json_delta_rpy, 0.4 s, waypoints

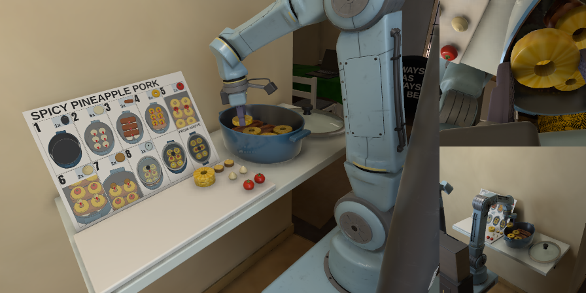R 425 19 136, -7 -6 -100, 71 -70 -1, 54. Camera -124 479 432, 73 -50 -46, -61 -79 -11

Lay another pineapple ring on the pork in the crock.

{"arm": {"position": {"x": 21.7, "y": -116.6, "z": 0.0}, "rotation": {"roll": -0.1, "pitch": -0.1, "yaw": 0.0}, "grip": 0.70}}
